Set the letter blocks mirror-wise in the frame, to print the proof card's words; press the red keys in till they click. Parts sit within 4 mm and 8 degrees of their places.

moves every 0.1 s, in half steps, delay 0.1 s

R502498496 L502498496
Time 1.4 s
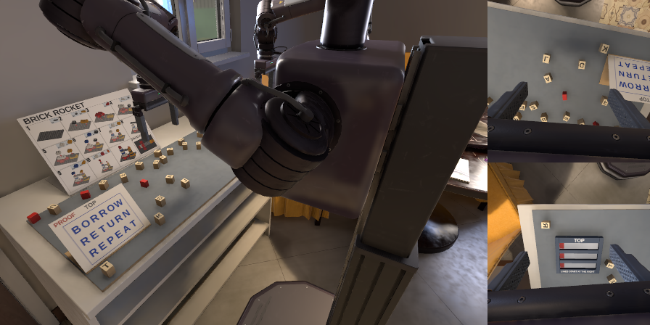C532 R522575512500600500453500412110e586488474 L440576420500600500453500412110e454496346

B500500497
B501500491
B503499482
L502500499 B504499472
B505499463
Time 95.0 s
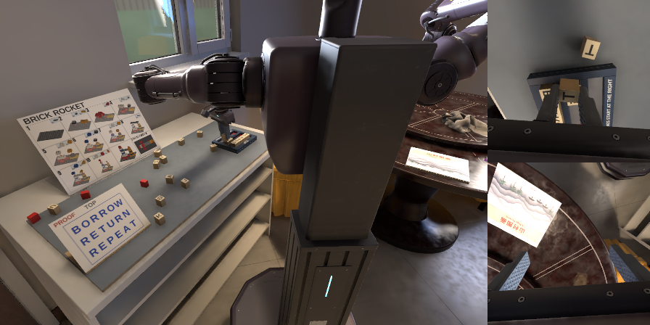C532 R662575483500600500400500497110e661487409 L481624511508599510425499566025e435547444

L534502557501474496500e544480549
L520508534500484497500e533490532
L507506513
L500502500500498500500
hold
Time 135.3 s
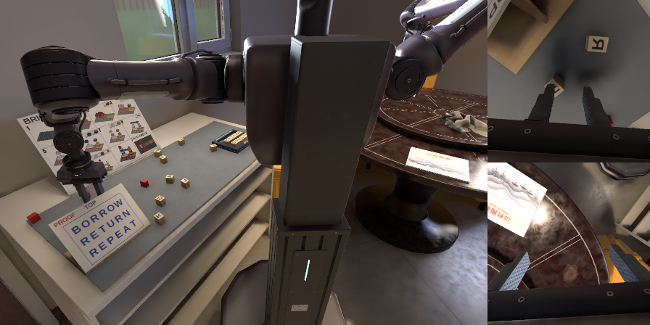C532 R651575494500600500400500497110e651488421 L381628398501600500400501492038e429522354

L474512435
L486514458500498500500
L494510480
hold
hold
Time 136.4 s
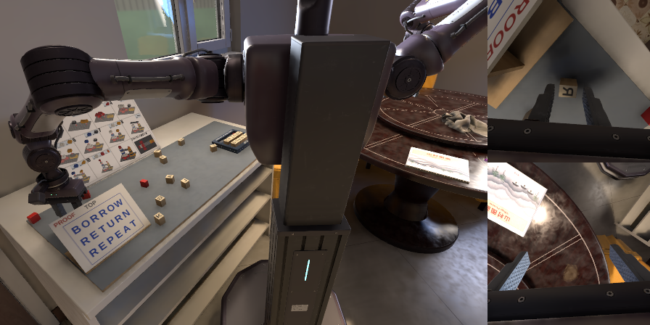C532 R651575494500600500400500497110e651488421 L376630385500600500401500490038e430522353

hold
L501512499500502500500
L500524500500504500500
L500526500
L499520499
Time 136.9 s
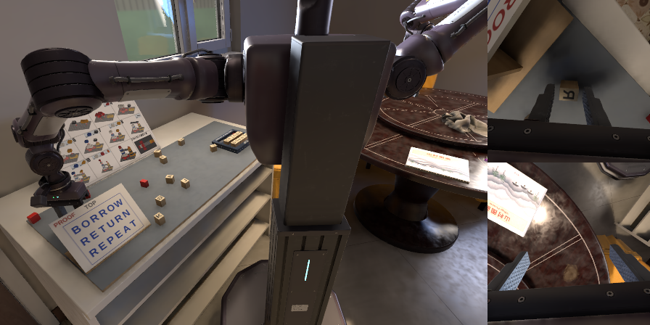C532 R651575494500600500400500497110e651488421 L376634385500600500400500492038e429524354

hold
hold
L503498500500500500462
hold
L501500499
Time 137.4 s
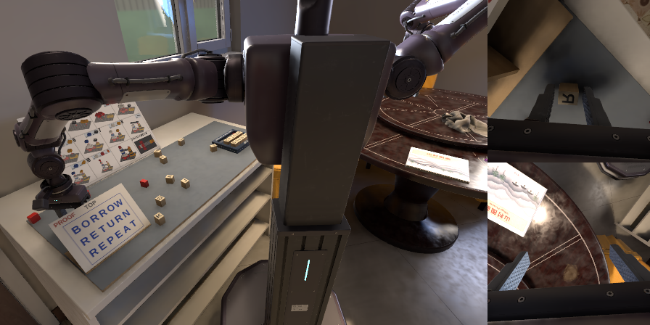C532 R651575494500600500400500497110e651488421 L376636385500600500400500492038e428525354

hold
hold
hold
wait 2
L500482497
L501462499
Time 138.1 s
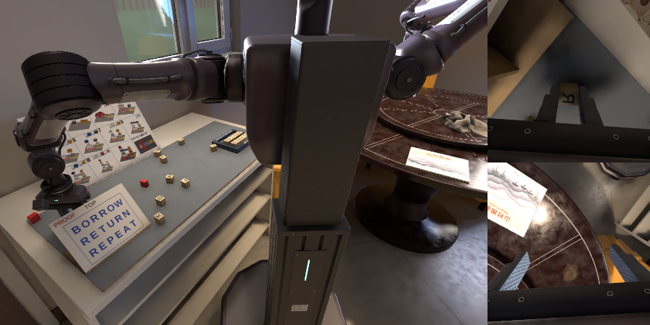C532 R651575494500600500400500497110e651488421 L376635385500600500400500492025e428525354

L504448501500502500500e516480490
L507444507500508500500e516480490
L520460525500524500500
L537484545500542500500
L550496566500556500500
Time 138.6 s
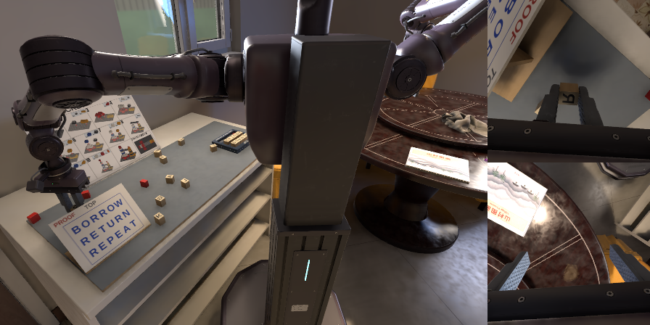C532 R651575494500600500400500497110e651487421 L379624390500600499400500505025e432519352

L558498581500566500500
L564500583501570499500
L564500583501570499500e479496524
L562500585500570500500e473504527
L562500582500570500500e469506534
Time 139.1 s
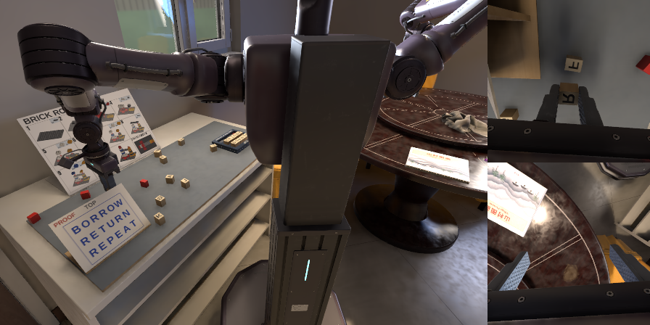C532 R651575494500600500400500497110e651488421 L395624412500600499423500564025e428516357

L562498582501570499500
L562498585501570499500
L562500585500570500500
L562500585500570500500
L564500583501570499500e459532567
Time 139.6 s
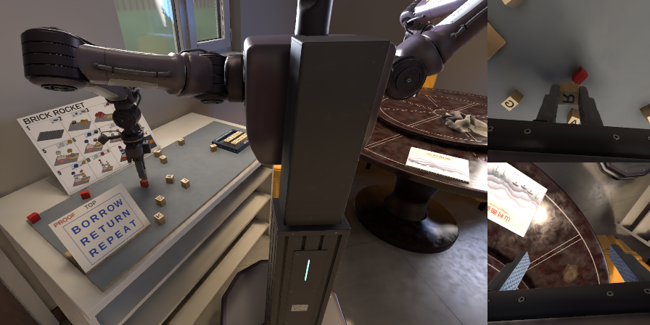C532 R651575494500600500400500497110e651488421 L412624436500600499481501598025e418518370

L564498583503570500500e462540572
L562498585501568501500
L561500583500568500500
L562500582500570500500
L561498583500570500500
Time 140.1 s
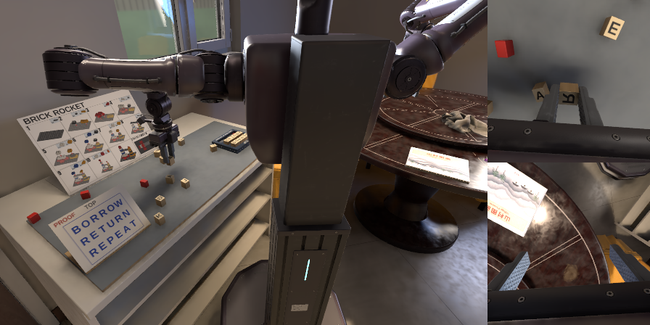C532 R651575494500600500400500497110e651487421 L430624460500600500547500589025e408528392

L562498585500570500500
L562498585500570500500
L562500582501568499500
L564500583501570499500e521522603
L564498583501570501500e530506606
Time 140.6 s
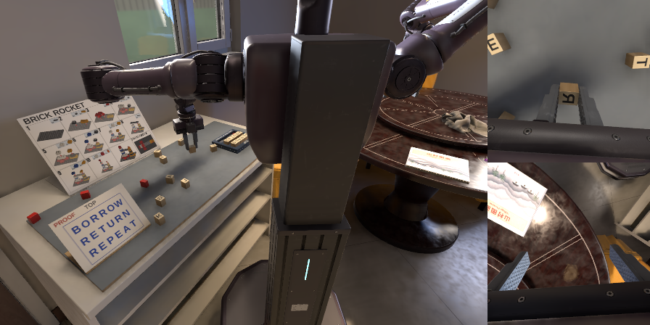C532 R651575494500600500400500497110e651488420 L449624486501600500594499533025e409542426

L562496585501570501500e540494607
L564500581500570500500e545484599
L561498583501570499500e554472596
L560498579501568499500e560462590
L555500572501562499500e564458578
